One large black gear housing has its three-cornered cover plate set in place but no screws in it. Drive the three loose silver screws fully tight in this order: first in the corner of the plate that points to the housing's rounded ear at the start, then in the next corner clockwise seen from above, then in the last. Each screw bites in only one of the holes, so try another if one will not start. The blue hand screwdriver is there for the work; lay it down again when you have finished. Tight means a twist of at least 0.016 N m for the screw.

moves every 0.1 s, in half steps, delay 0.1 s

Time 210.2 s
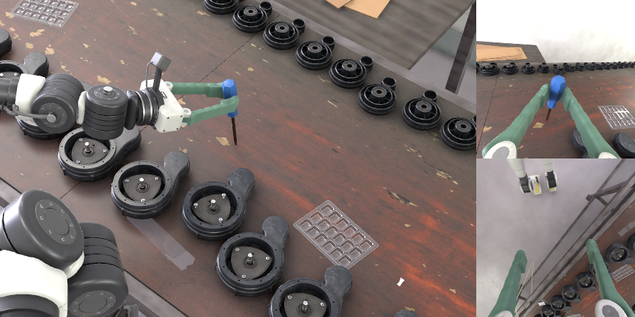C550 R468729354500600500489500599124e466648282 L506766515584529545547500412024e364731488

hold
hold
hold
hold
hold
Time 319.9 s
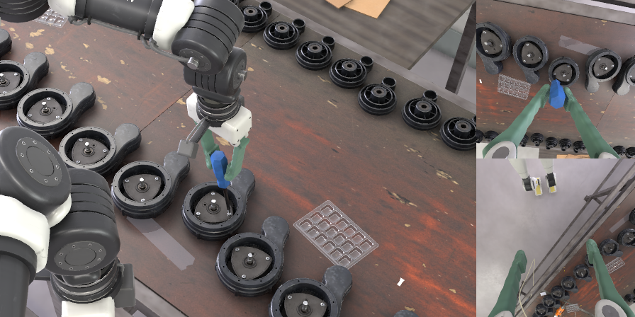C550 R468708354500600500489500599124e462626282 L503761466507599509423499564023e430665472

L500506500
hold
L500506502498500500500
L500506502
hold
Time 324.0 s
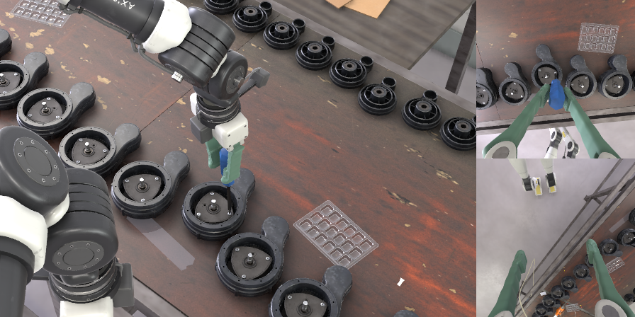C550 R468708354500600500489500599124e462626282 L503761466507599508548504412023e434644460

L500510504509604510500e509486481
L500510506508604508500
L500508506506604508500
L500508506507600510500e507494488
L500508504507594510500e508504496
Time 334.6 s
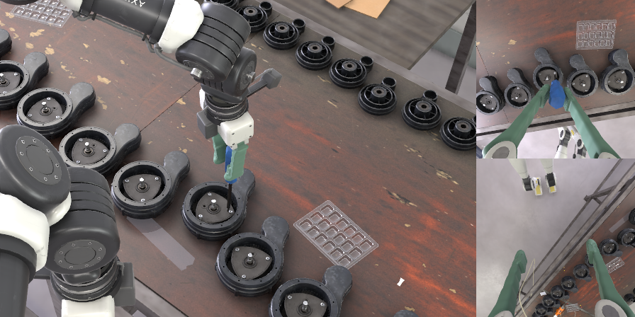C550 R468708355500600500489500599124e462626282 L505760466505599509556505417023e434653465

L500500500497400490500
L500500500496402492500
L500500502496404492500
L500500502496404492500e500522508
L502498500496404492500
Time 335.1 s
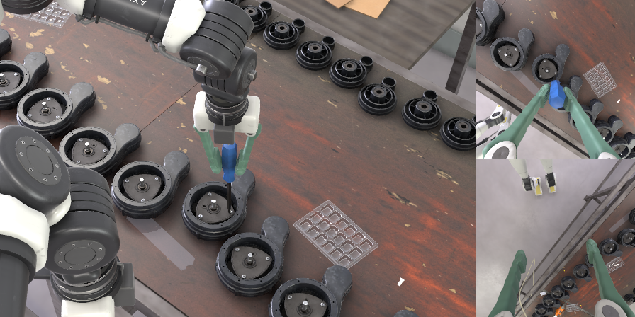C550 R468708354500600500489500599124e462626282 L506760467504599509600496496023e434658467

L500500502496404492500
L498500502498404492500
L498500500495404490500
L500500500495402490500e495518510
L500500500496402492500
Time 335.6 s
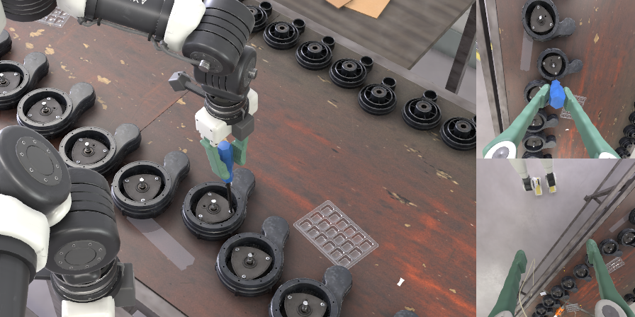C550 R468708354500600500489500599124e462626282 L505760467505599509562490578023e433662469

L500500500496404492500
L500498500498404492500
L498500500496404492500e498516506
L498500500496404492500
L498500502496404492500
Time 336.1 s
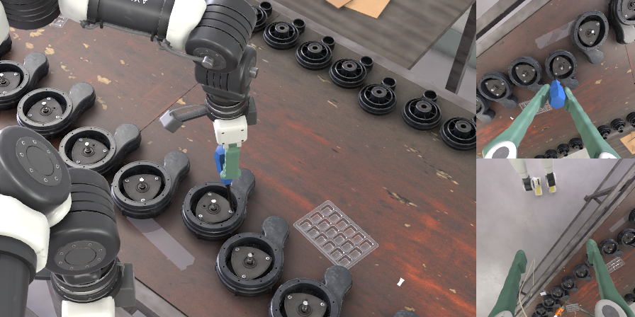C550 R468708354500600500489500599124e462626282 L505760467504600509474492596023e433666470

L500498500498404492500
L500500498498412492500e500514506
L500500498498448494500
hold
L500500500500498500500
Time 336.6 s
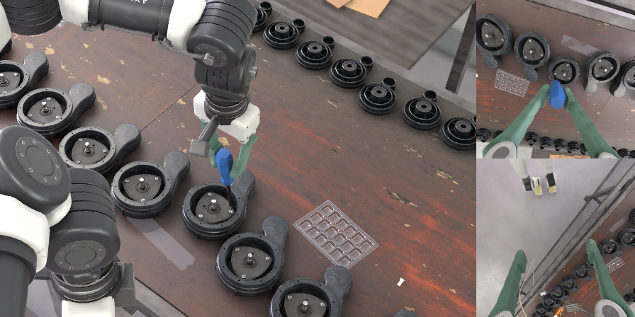C550 R468708354500600500489500599124e462626282 L505760467504600509418498558023e433669471

hold
hold
L498502500
L496506502e496494504
L496510502e496492502
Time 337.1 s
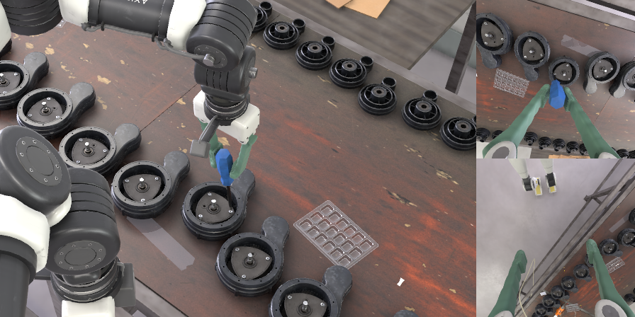C550 R468708354500600500489500599124e462626282 L505761467504599509418498558023e433669471

L498508500e500492498
hold
hold
L500506500
hold
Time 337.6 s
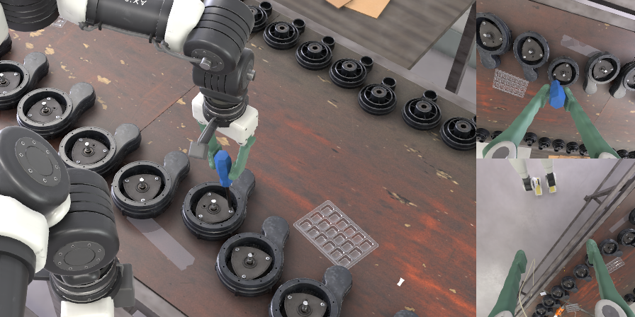C550 R468708354500600500489500599124e462626282 L505761467504599509418498558023e433667471

L500506502
L500502502
L500496502
Le498490500
hold
L500498498
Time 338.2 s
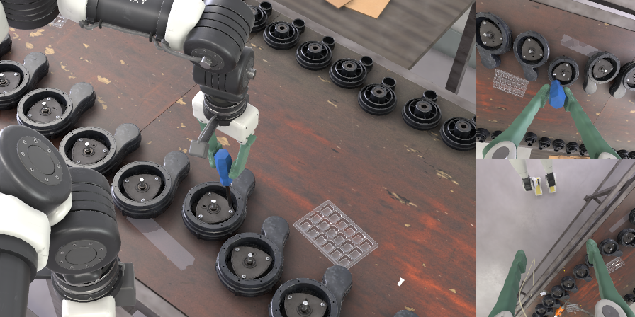C550 R469708355500600500489500599124e462626282 L505761467504600509418498558023e433667471

hold
hold
hold
L500500500500526502500e500478494
L500500500502552504500e501462488
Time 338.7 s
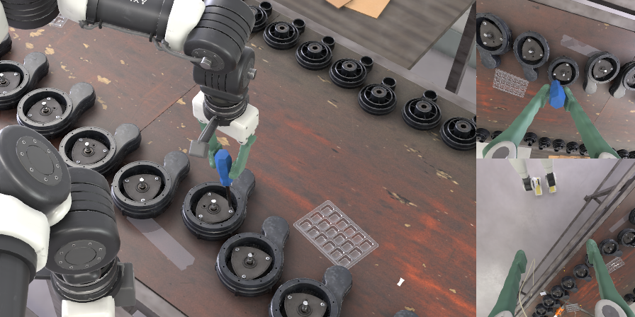C550 R468708355500600500489500599124e462626282 L505761467504600509423497564023e433664470

L500498500502560506500
L498500500502556506500
L500500502502536502500
L500500502500512500500
hold
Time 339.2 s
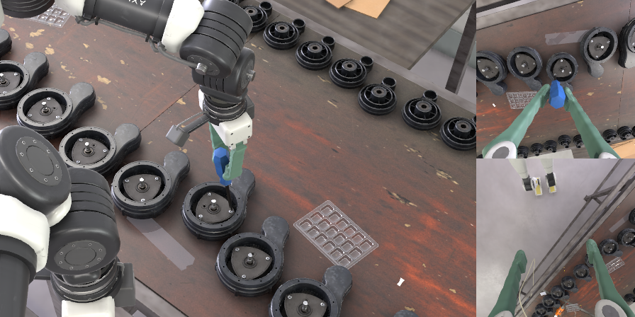C550 R468708355500600500489500599124e462626282 L505761467504599509454494589023e433660469

hold
hold
L498500500
L496500500
hold
L500504500
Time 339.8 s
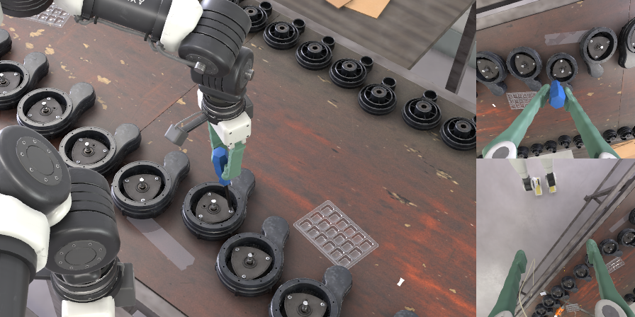C550 R468708354500600500489500599124e462626282 L504761467504599509453494588023e433660469

L500508500
hold
hold
L500504502
L502506502
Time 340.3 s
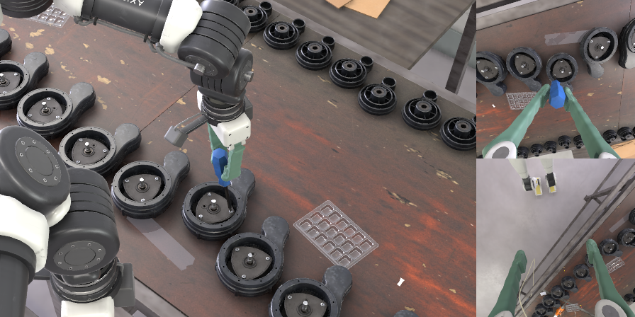C550 R468708354500600500489500599124e462626282 L504762467504599509453494588023e433661469

L510506503
L518504505500502500500
L514506503500510500500
L504508502502524502500
L500508500502556504500
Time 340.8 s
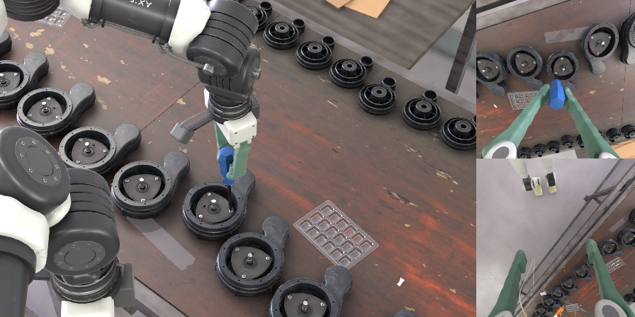C550 R468708354500600500489500599124e462626282 L507761468504600509458493591023e435661467

L500508498502586508500
L500508498505598510500
L500508498505600510500
L500508498504600508500
L498508498504602508500
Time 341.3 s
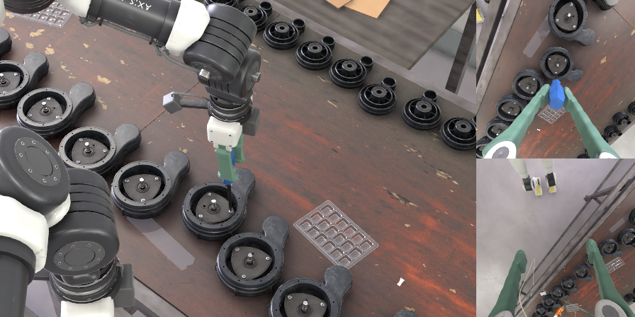C550 R468708354500600500489500599124e462626282 L507762467504600509538490592023e436656465

L498508500505602510500
L498508500505602510500
L498508500505600510500
L496508500505602510500
L496508502505606510500e501486490
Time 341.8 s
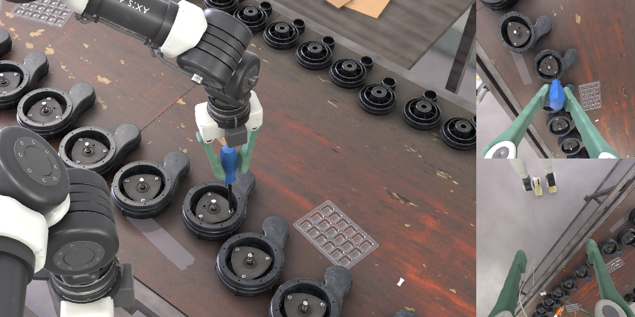C550 R468708354500600500489500599124e462626282 L506762466504600509599495511023e437649460

L496508502505606510500
L496508502505606510500
L498508502505606510500
L498508504505606510500
L498508504505604510500
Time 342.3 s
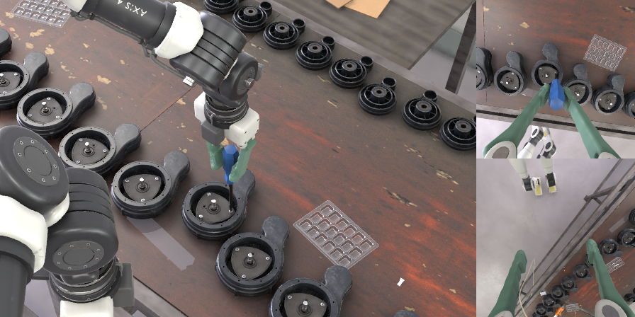C550 R468708354500600500489500599124e462626282 L505762467504599509570504429023e438644457

L498508504502600508500e504492492
L498508506502594508500e502500500
L500508506504592508500e502504502
L500508504504594508500e502504502
L500508504505594510500e502504500
